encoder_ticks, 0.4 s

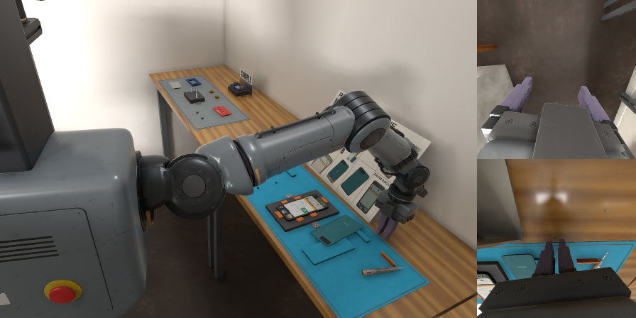R joints -37 109 -33 59 -30 52 -30, 211 -804 846, -6 13 -99, -91 -42 0, 13. L joints 21 -7 -40 87 27 -109 15, 463 -22 782, 0 0 -100, 0 -100 0, 94. Torso joints 369. Base. Camera -428 -226 1572, 82 -17 -55, -19 -98 3
1622,3289,1668,2716,1711,2637,1708,13,2292,1966,1588,3033,2350,803,2219,94,369,0,0,2048

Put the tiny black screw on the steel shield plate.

1602,3283,1684,2712,1716,2634,1711,10,2291,1966,1588,3033,2350,803,2219,94,369,0,0,2048
